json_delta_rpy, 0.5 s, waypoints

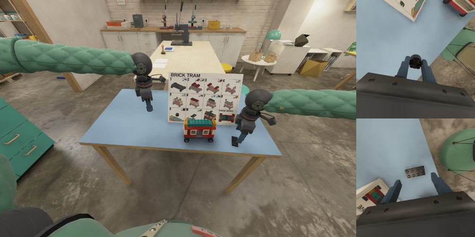R 557 -258 67, 0 0 -100, -98 20 0, 77. L 608 207 164, -1 1 -100, -94 -35 0, 30. Base. Head 6 43. Camera 143 9 541, 72 8 -69, 11 -99 0

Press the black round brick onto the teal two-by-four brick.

{"right": {"position": {"x": -0.5, "y": -1.1, "z": -0.6}, "rotation": {"roll": 0.0, "pitch": -0.1, "yaw": 0.0}}, "left": {"position": {"x": -21.8, "y": -191.8, "z": -0.8}, "rotation": {"roll": -0.4, "pitch": 0.0, "yaw": -11.4}, "grip": 0.19}}
